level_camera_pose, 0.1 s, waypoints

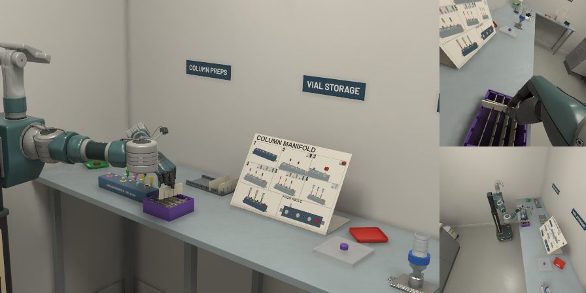R -160 684 1926, 20 96 20, 70 0 -72, 0, tips 15 39 125, 17 51 125, 7 44 67, -10 41 59, -22 40 54. Base. Camera 1633, 1 27 96, 100 -3 0
R460671732520596520570500428000t500500500i500500500m500500500r500500500l500500500 B500500500

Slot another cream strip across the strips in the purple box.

R460671732520596520570500429000t502510497i501495498r500499500l501500501
